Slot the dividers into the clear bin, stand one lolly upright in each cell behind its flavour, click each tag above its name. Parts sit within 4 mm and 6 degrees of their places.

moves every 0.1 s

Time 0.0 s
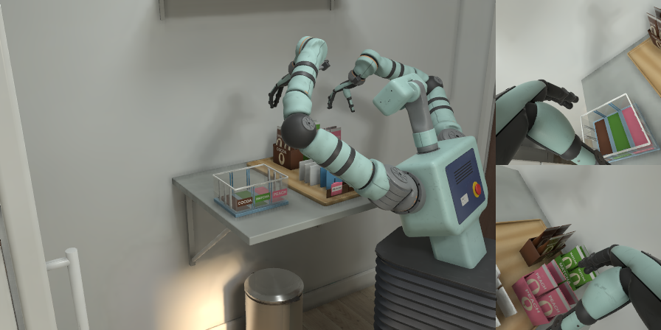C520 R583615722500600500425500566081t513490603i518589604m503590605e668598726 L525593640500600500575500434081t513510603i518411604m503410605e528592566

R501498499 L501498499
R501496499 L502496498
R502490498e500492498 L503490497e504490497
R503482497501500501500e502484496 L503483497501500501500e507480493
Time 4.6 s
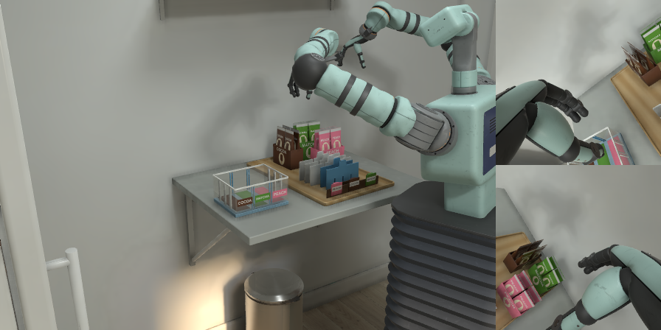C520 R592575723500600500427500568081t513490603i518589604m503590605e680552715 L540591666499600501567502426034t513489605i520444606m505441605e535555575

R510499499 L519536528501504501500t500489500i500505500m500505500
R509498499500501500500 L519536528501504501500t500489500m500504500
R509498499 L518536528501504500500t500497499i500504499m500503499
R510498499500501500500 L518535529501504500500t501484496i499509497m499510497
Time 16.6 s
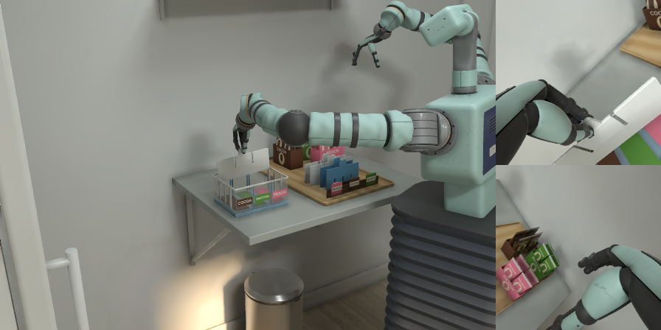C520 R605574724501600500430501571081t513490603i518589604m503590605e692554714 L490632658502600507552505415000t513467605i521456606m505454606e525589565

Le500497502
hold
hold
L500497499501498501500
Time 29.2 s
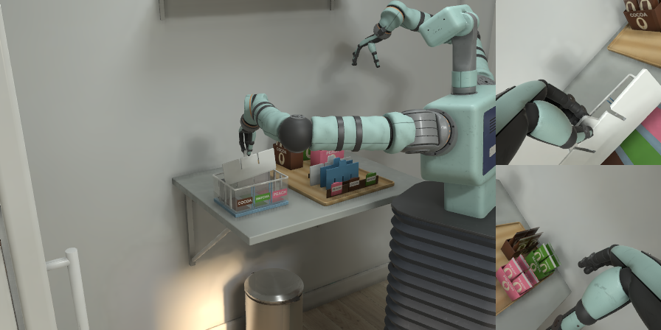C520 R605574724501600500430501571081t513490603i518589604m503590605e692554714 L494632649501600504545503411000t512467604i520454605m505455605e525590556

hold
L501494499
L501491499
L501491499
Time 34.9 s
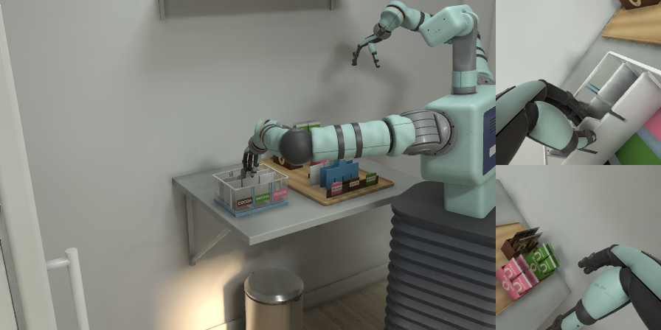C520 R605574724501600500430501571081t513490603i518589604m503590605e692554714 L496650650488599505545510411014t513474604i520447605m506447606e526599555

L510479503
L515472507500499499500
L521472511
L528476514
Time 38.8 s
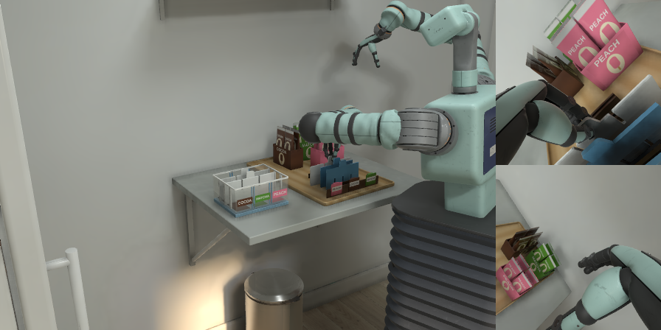C520 R605574724501600500430501571081t513490603i518589604m503590605e692554714 L571654694497600505552505415001t513469605i520455606m506455605e543602609

L500499499t501492497
L500498499i499503499m500503499
L501493498
L500486498m500504499
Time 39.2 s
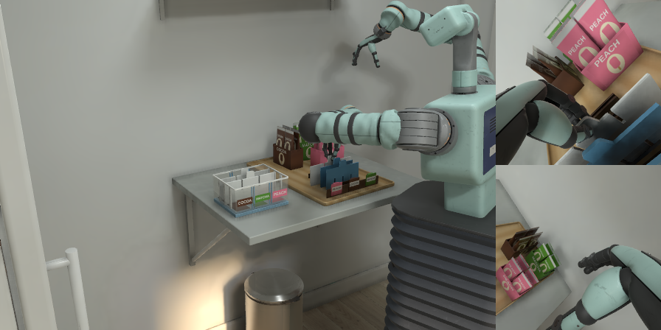C520 R605574724501600500430501571081t513490603i518589604m503590605e692554714 L571654694497600505552505415000t513467604i520454605m505454605e543601609

L498476497
L495466495
L490459491
L485455488500500499500
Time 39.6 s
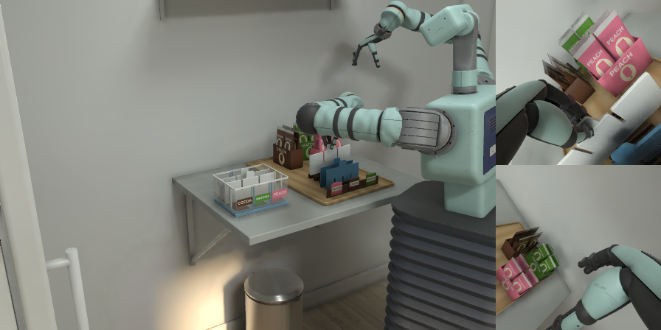C520 R605574724501600500430501571081t513490603i518589604m503590605e692554714 L568640692497600505552506415000t513468604i520454605m506455605e540593607

L478457484501501499500
L472463480
L467473476
L463483473501500499500
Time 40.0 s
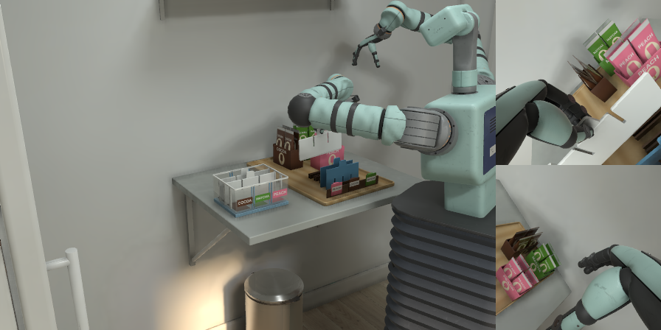C520 R605574724501600500430501571081t513490603i518589604m503590605e692554714 L557624684498600506551506414000t513468604i520454605m506455605e533585595

L460492471
L459497470500501499500
L460498470501501499500
L460498471501500499500
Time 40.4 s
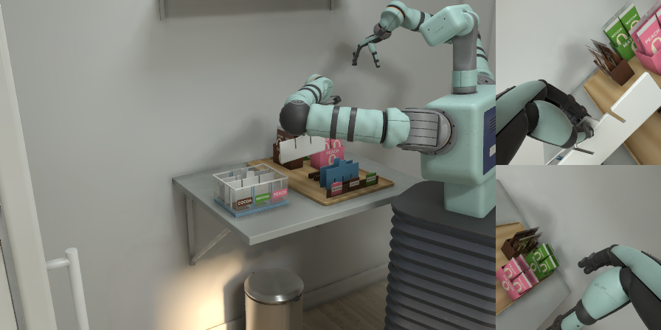C520 R605574724501600500430501571081t513490603i518589604m503590605e692554714 L539622671500600508550507414000t513468604i520454605m506455605e527587576

L459499471501500499500
L460499471
L460499471500501499500
L460498471501501499500
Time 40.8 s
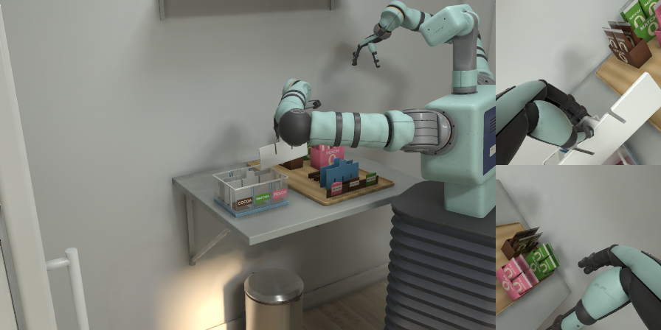C520 R605574724501600500430501571081t513490603i518589604m503590605e692554714 L521623657502600509549507413000t513468604i520454605m506455605e525588559

L461498472501500499500
L463499474
L469502477500500500500
L475504481501500500500
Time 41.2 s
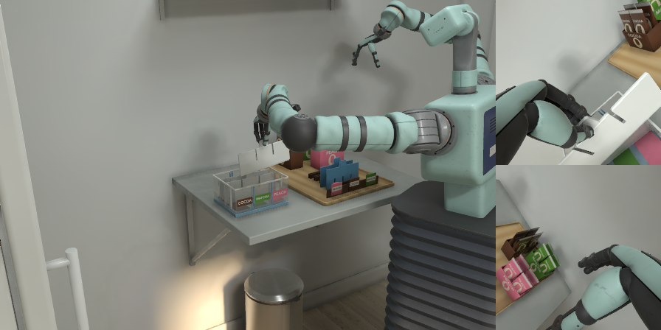C520 R605574724501600500430501571081t513490603i518589604m503590605e692554714 L505623645503599510549508413000t513468604i520454605m506455605e527588548

L481506486t500494498m499504498
L487507490500500500500
L494504494
hold
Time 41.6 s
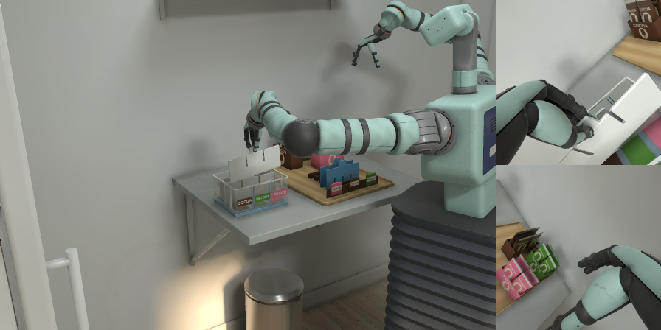C520 R605574724501600500430501571081t513490603i518589604m503590605e692554714 L499626641503599511549508413000t513468604i520454605m505455605e527590544

hold
hold
hold
hold
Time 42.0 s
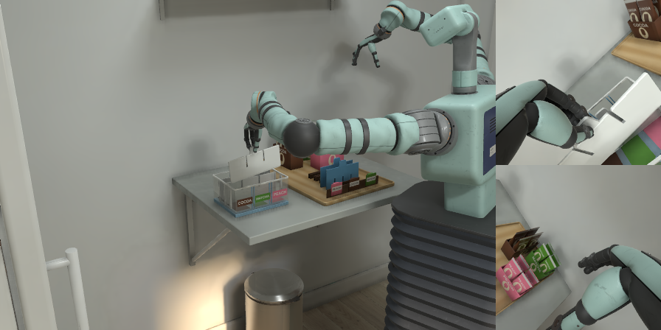C520 R605574724501600500430501571081t513490603i518589604m503590605e692554714 L499626641503599511549508413000t513468604i520454605m505455605e527590544

L502499501
hold
hold
hold
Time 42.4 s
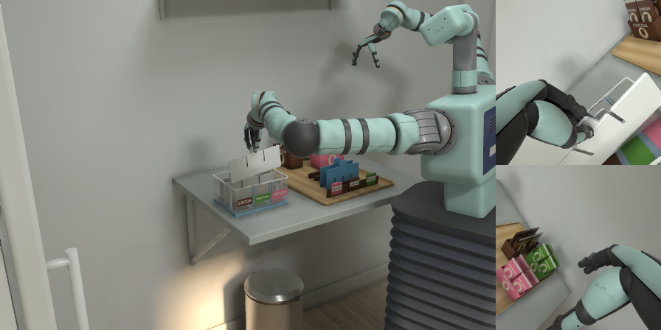C520 R605574724501600500430501571081t513490603i518589604m503590605e692554714 L499626641503599511549508413000t513468604i520454605m505455605e527590544

L502499500500503501500
L502501500500506502500
L501502500
L501503499
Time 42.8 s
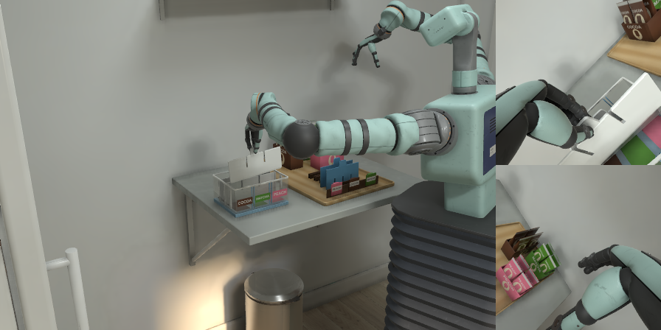C520 R605574724501600500430501571081t513490603i518589604m503590605e692554714 L500627641502599511545509411000t513468604i520454605m505455605e527591544

L501505499
L501506499
L500506499t499494498
L500506499
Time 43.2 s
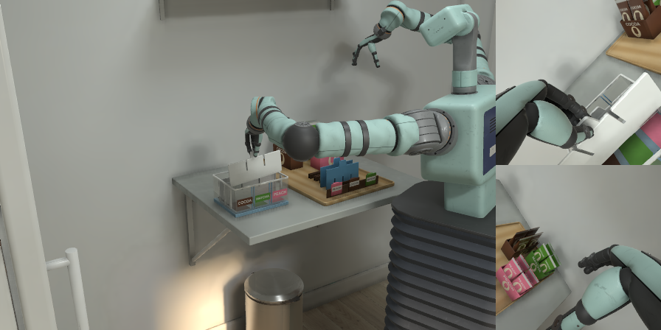C520 R605574724501600500430501571081t513490603i518589604m503590605e692554714 L499630641502599511544509411000t513468604i520454605m505455605e527592544

L501503499500501500500
hold
hold
L500498499501499500500
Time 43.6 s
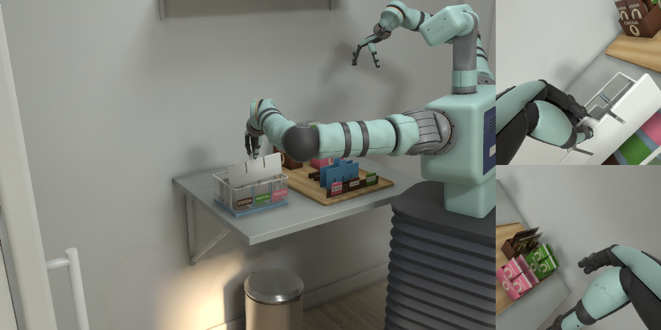C520 R605574724501600500430501571081t513490603i518589604m503590605e692554714 L499632641502599511544509410000t512468604i520455605m505455605e527593544

L499499498501498501500
L501501499500498502500
L505503501499499504500
L506504502498500505500
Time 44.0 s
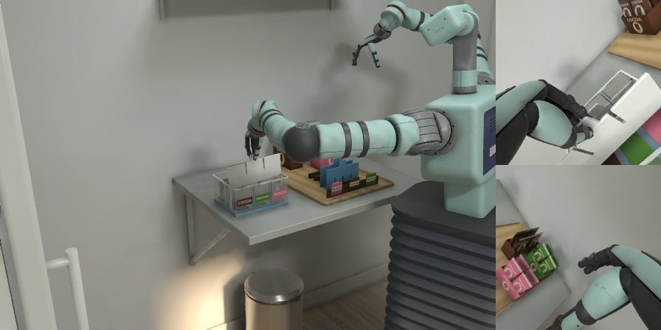C520 R605574724501600500430501571081t513490603i518589604m503590605e692554714 L499633641499599511545510411000t512468604i520455605m505455605e527593544

L506503502498500505500
L504501501
hold
hold
hold
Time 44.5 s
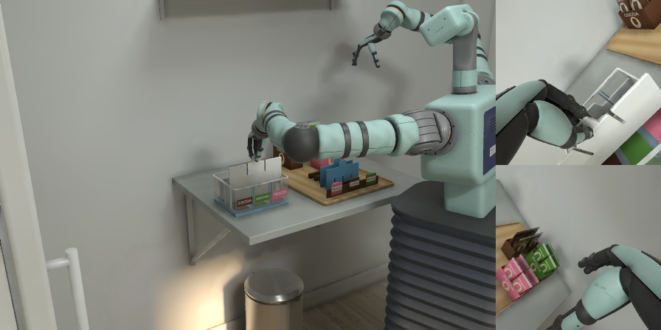C520 R605574724501600500430501571081t513490603i518589604m503590605e692554714 L501634642494599509545510411000t512468604i520455605m505455605e527594545

hold
hold
L501499499
hold
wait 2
